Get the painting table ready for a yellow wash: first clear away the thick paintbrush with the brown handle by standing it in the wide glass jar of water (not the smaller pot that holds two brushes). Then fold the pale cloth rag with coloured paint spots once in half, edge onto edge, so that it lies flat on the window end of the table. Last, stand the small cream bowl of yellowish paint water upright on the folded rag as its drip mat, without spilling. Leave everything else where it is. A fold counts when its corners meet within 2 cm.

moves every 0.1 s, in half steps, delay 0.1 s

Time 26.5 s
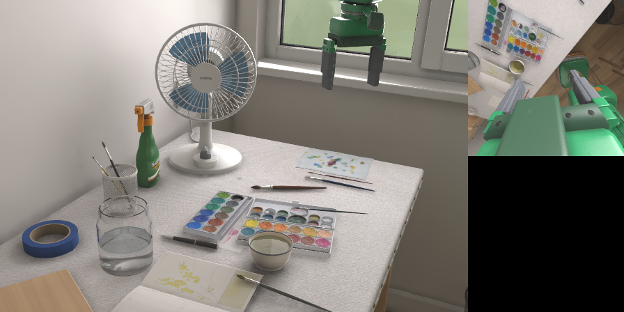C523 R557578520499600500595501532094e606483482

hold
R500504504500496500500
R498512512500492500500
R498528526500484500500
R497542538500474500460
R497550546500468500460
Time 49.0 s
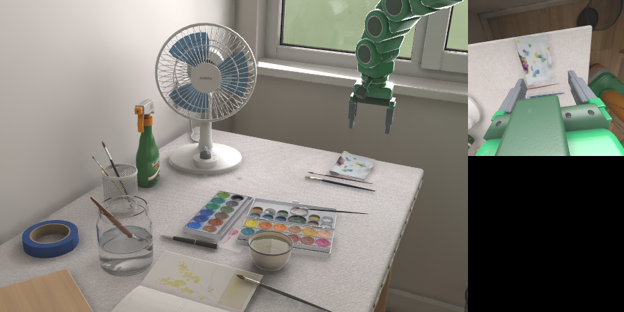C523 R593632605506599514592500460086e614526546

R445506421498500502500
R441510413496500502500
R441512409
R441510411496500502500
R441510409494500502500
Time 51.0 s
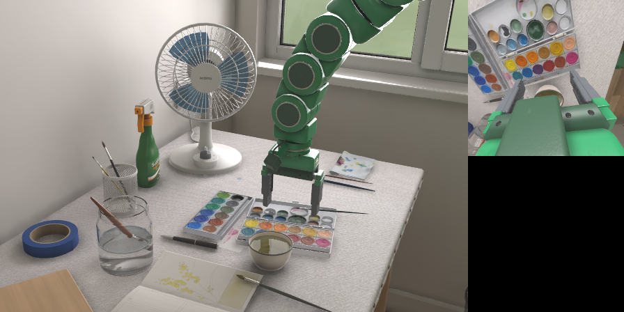C523 R528643507501600502592500460094e566523486

R463508447496500502500
R478504468
R488500486
hold
hold
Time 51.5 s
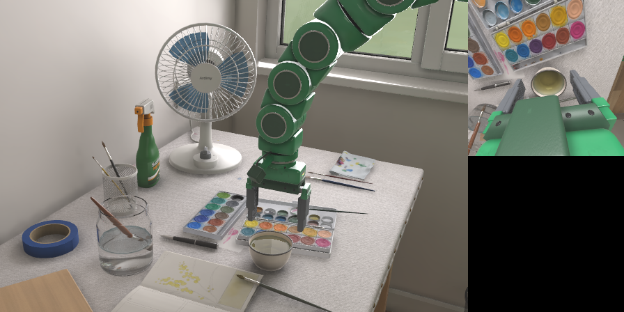C523 R521644497500600500592500460094e560525478

R500500500
hold
R500508498
R500518498
R498532492
R494540484
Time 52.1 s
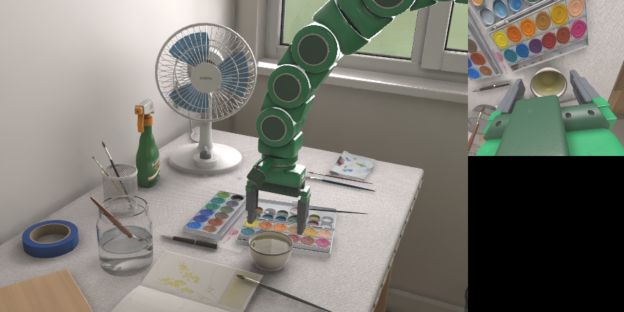C523 R521646496500600500592500460094e559527478

R490534476
R488524470
R488516472
R492512480
R496506488
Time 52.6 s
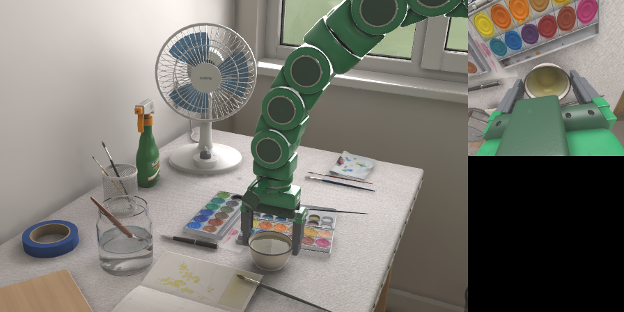C523 R518654490500600500592500460094e554532474

hold
hold
R502500502500500500476
hold
hold
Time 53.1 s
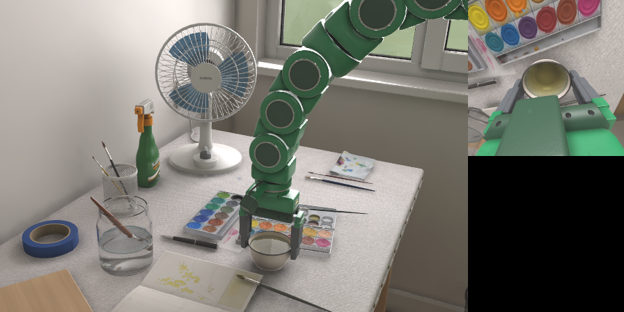C523 R518655489500600500592500460088e554533473

hold
hold
hold
R500492500
R500480500
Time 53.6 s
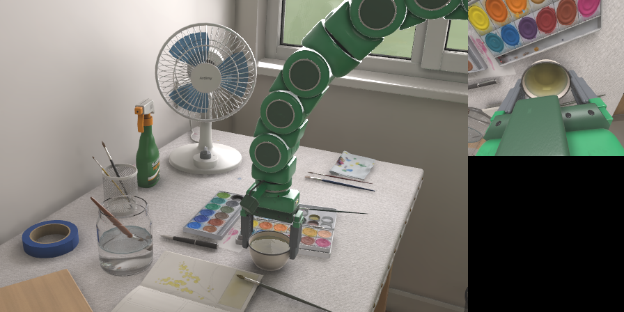C523 R518655489500600500592500460088e554533473

R502462502
R506446510
R516440532
R527446554
R541468575
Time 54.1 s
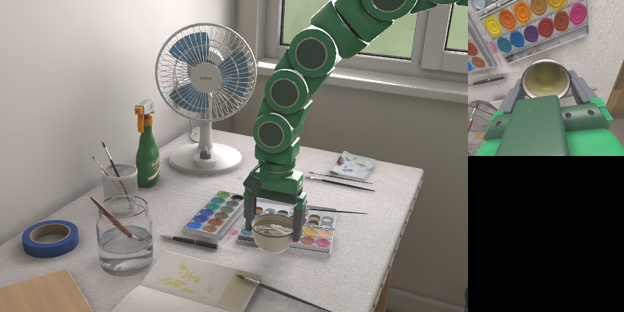C523 R520645492500600500592500460088e559525474

R549490587
R553498593e541498579
R553498593
R553500591
R553500593
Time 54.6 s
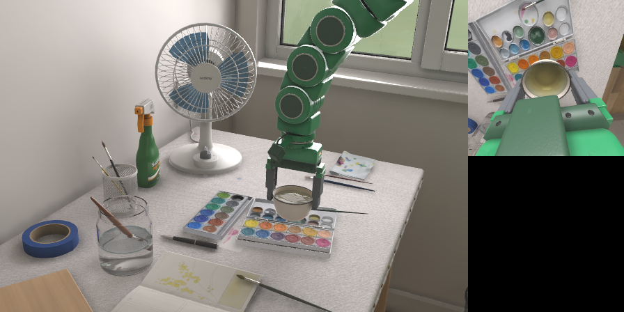C523 R533640515500600500592500460088e571522493

R553500593
R553500593
R551500593
R551498593
R551498595
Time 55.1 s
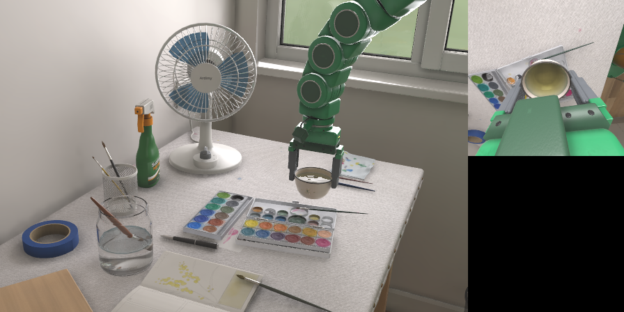C523 R547640541500600500592500460088e582523512

R551500595
R551500593
R551498593
R551498593
R551500593
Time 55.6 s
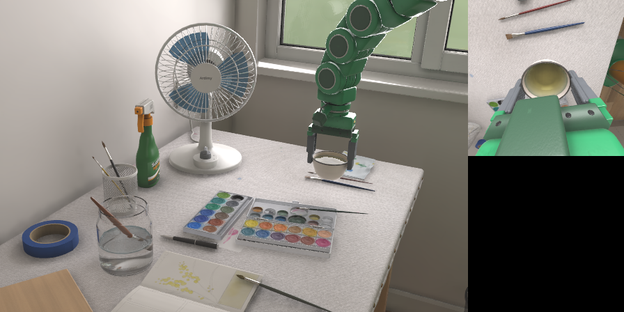C523 R560640564500600500592500460088e594527530

R549500595
R551498595
R551498593
R551500595
R549504591500500500500
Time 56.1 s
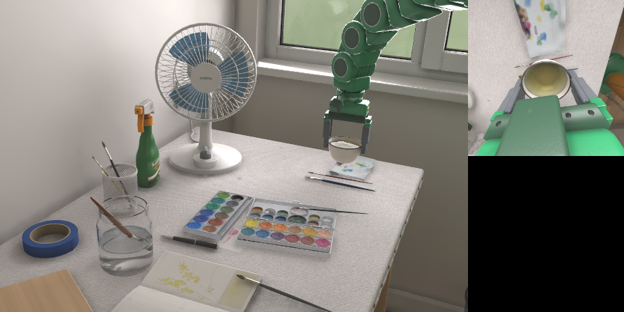C523 R576640592500600500592500460088e604533546

R545506589
R537526571
R525544548
R512550526
R502550508
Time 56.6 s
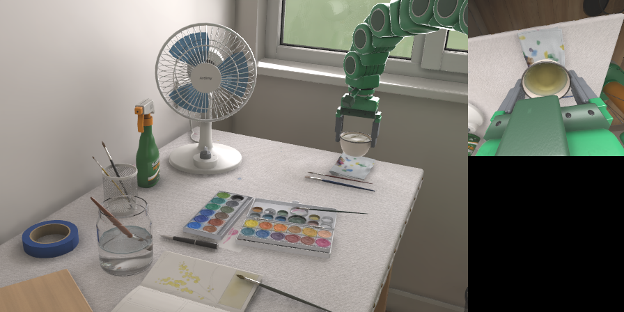C523 R588646613500600499591500460088e609546558

R498534500
R498520498
hold
hold
hold
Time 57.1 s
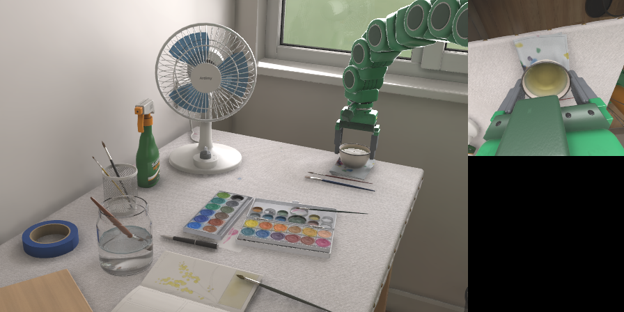C523 R588654614500600500591500460088e609552560

R500500500500500500510
hold
hold
hold
R500498498
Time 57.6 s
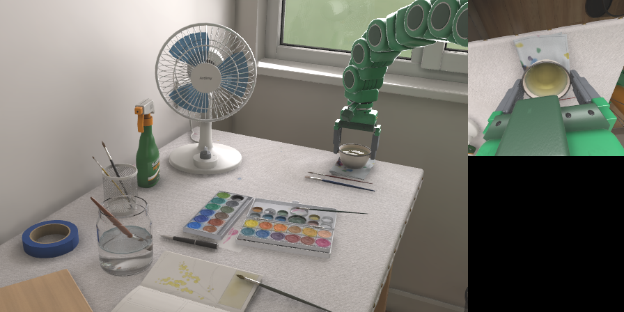C523 R588654614500600500591500460094e609552560

R500488498
R500472500
R500448502
R500430500
R500418500
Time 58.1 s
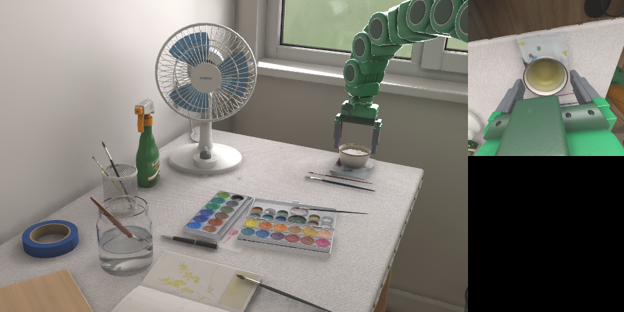C523 R588648614500600500591500460094e609547559

R500420500
R500440500
R498460502e498486490
R498480502
R500494500
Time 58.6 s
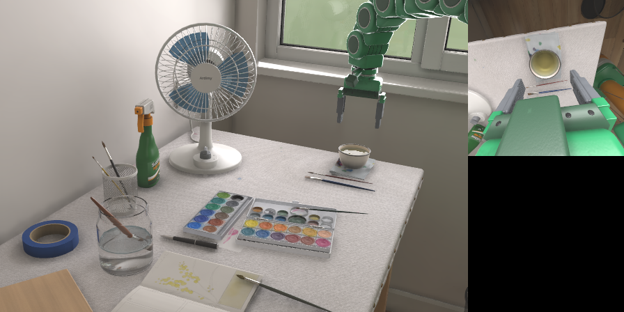C523 R588630614500600500591500460094e611537555

hold
hold
hold
hold
hold
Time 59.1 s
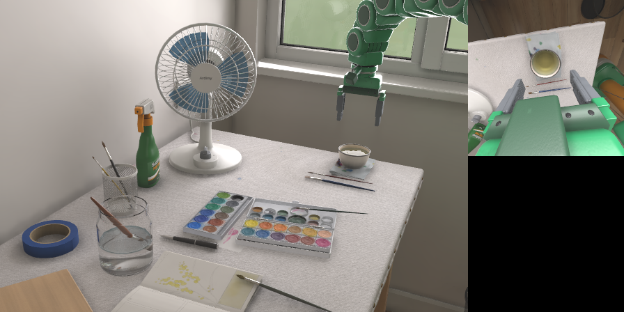C523 R588629614500600500591500460094e610537555

hold
hold
hold
hold
hold
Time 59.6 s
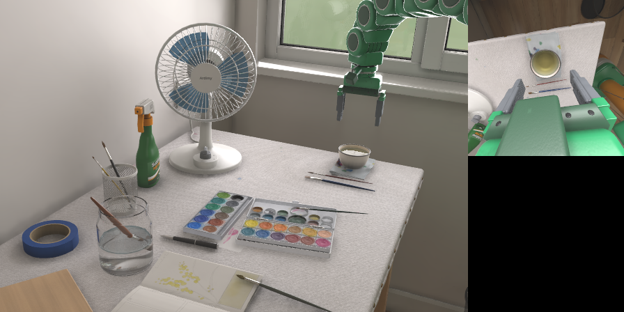C523 R588629614500600500591500460094e610537555

hold
hold
hold
hold
hold
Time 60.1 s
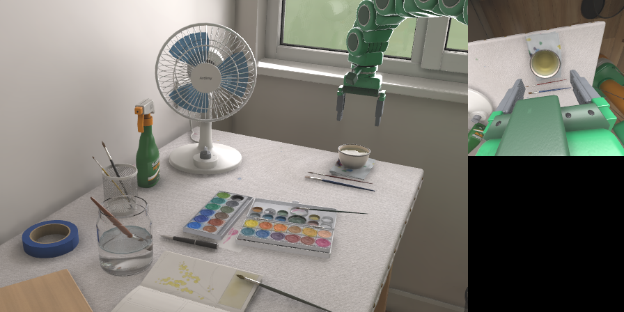C523 R588629614500600500591500460094e610537555

hold
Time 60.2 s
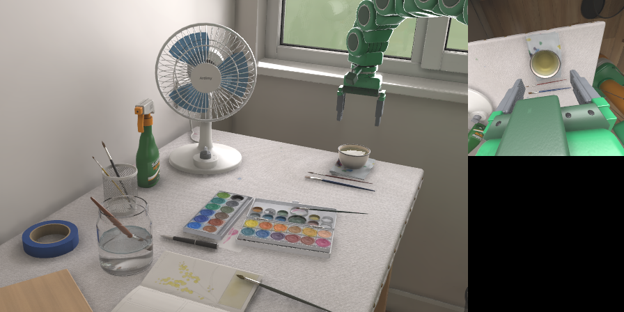C523 R588629614500600500591500460094e610537555

hold
hold
hold
hold
hold
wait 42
done
